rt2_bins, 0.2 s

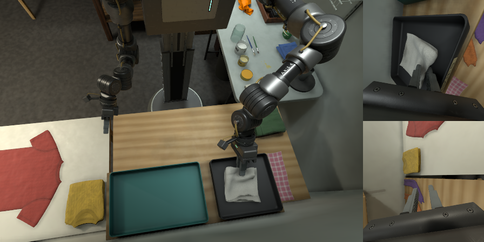R 438 -417 997, 64 -30 -71, -77 -19 -61, 26. L 724 100 1125, 67 -3 -74, -74 3 -67, 15. Base. Camera 783 -166 1831, -37 11 -92, 16 99 5

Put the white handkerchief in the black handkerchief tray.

0 128 128 128 128 128 128 194 129 127 131 128 128 128 220 128 128 128
